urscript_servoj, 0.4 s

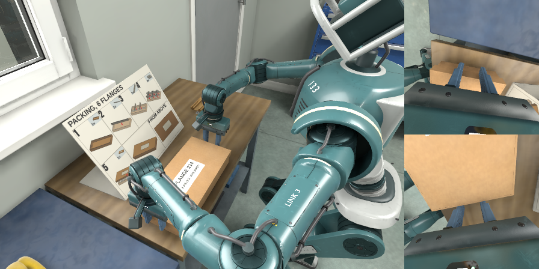R joints 73 5 -82 91 72 -97 -7, 405 53 51, 2 -2 -100, 100 1 2, 36. L joints 74 80 -84 106 85 -80 -64, 402 418 45, 2 -1 -100, 100 1 2, 36. Torso joints 256. Base. Camera 108 709 679, 36 -69 -63, -89 -46 0
servoj([1.2825, 0.0950, -1.4287, 1.5881, 1.2640, -1.6983, -0.1222]) # right
rq_move(172) # right
servoj([1.2959, 1.3969, -1.4636, 1.8414, 1.4812, -1.3982, -1.1103]) # left
rq_move(171) # left
set_torso([0.256])
set_base([0.000, 0.000, 0.0000])

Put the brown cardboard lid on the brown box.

servoj([1.2759, 0.0899, -1.4263, 1.5794, 1.2651, -1.6868, -0.1262]) # right
servoj([1.2944, 1.3856, -1.4641, 1.8358, 1.4872, -1.4024, -1.1048]) # left
set_base([0.000, 0.000, 0.0001])
